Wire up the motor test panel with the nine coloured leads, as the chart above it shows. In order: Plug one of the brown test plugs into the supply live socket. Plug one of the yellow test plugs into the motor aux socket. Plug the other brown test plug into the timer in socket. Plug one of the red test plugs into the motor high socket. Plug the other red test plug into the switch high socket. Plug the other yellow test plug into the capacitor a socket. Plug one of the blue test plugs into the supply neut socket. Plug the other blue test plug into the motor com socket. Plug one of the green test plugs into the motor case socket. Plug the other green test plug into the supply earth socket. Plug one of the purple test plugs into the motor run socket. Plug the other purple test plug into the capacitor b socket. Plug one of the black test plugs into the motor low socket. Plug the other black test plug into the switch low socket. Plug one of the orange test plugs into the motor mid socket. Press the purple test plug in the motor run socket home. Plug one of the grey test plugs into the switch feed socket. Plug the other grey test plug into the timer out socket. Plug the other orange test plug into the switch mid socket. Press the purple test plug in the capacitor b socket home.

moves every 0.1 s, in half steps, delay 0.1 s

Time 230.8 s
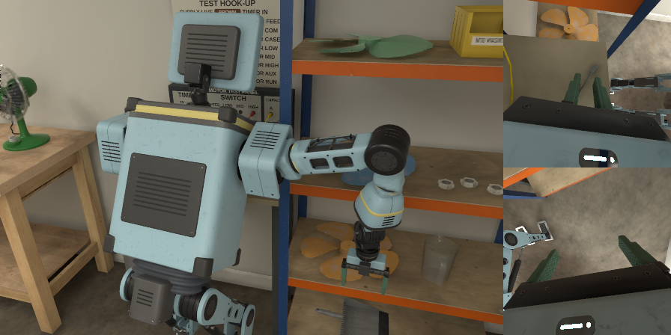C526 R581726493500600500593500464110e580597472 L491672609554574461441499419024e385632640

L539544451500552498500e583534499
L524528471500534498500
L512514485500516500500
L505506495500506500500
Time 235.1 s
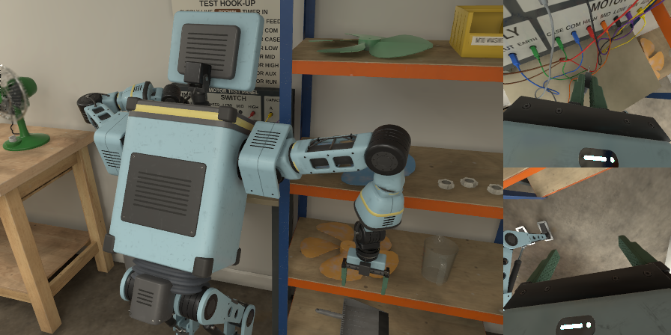C526 R581726493500600500593500464110e580597472 L440643653543577546573499432011e340612620

L431462581506436497500
L438470583506442499500
L464484584504458501500
L491498582502476500500
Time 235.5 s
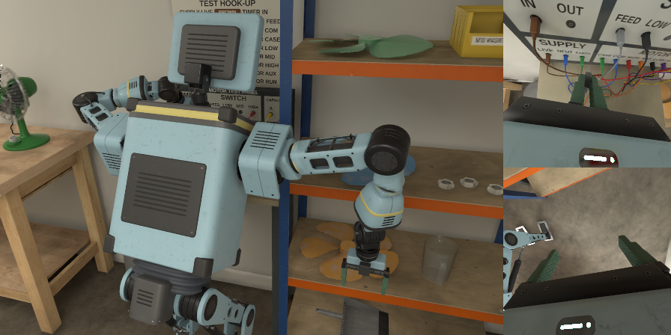C526 R581726493500600500593500464110e580597472 L427637670522575563595499467011e341611621

L505508565e522496517
L510510544
L507504521
L505502509
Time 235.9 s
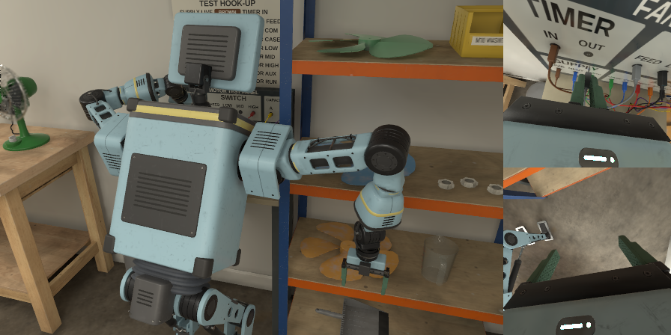C526 R581726493500600500593500464110e580597472 L428638681519575564596499471011e345610624

L503500504500500500500
hold
hold
hold
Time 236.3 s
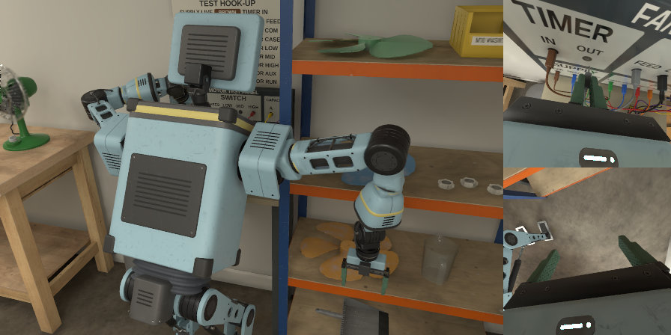C526 R582726493500600500593500464110e580597472 L429638681519575564596499472011e346610624

hold
hold
hold
hold
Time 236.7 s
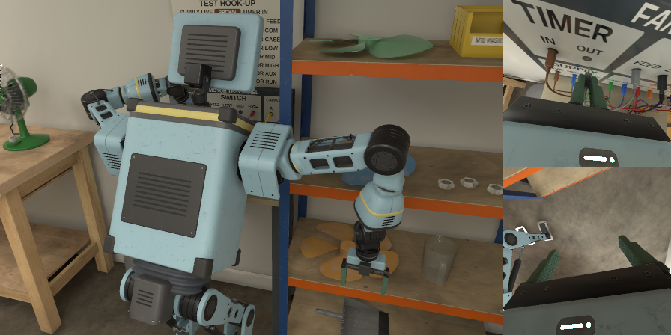C526 R582726493500600500593500464110e580597472 L429638681519575564596499471011e346610624

hold
hold
hold
hold
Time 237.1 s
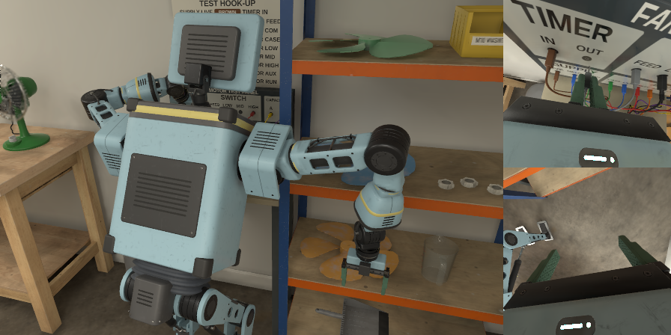C526 R582726493500600500593500464110e580597472 L429638681519575564596499471011e346610624

hold
hold
L498500500
L496498501
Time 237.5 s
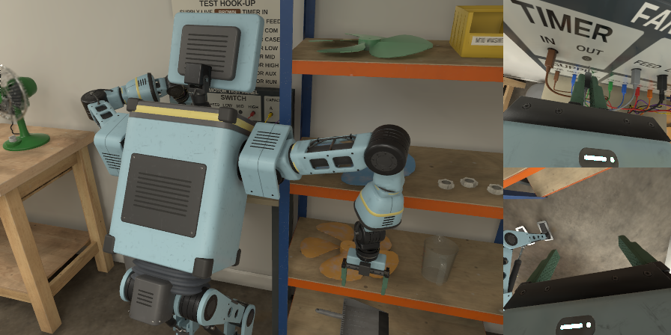C526 R582726493500600500593500464110e580597472 L429638681519575564596499471011e345610624

L496496503502498500500
L495494505
L496494503
L494494503
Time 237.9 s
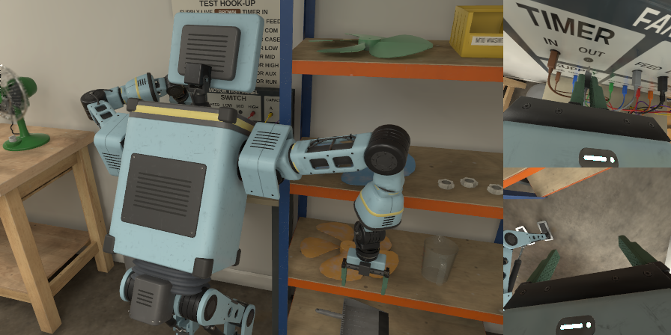C526 R582726493500600500593500464110e580597472 L428637682519574564596500472011e345610624

L495494505502500498500
L499498508
L503500510
L505500511
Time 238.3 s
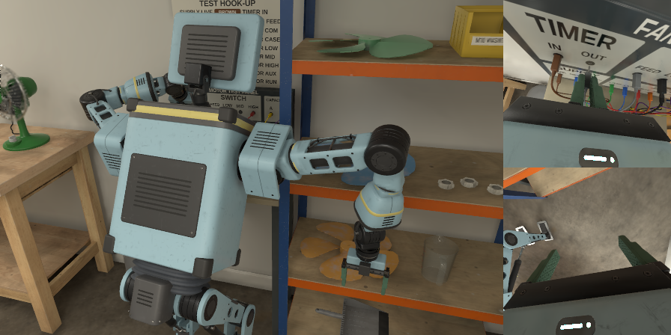C526 R581726493500600500593500464110e580597472 L427637683519573565596499472011e345610624

L503500510
L503500510
L503500510
L504500513
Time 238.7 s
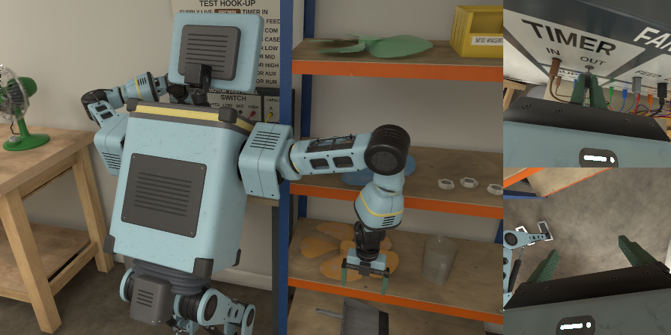C526 R581726492500600500593500464110e580597472 L428637685519574565596499472011e346610625

L504500515
L504500515
L504500515
L506500519
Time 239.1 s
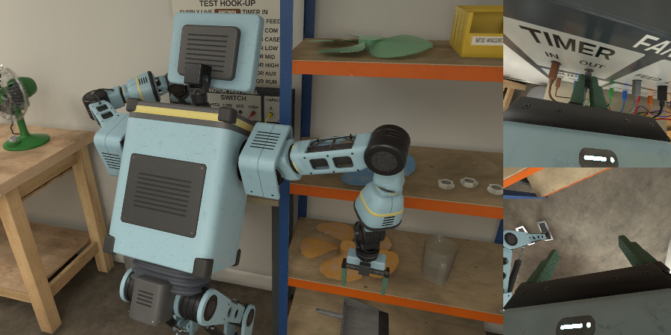C526 R581726492500600500593500464110e580597472 L428637687519574564596499472011e347610625

L506500519
L504500515
hold
hold
L501500504
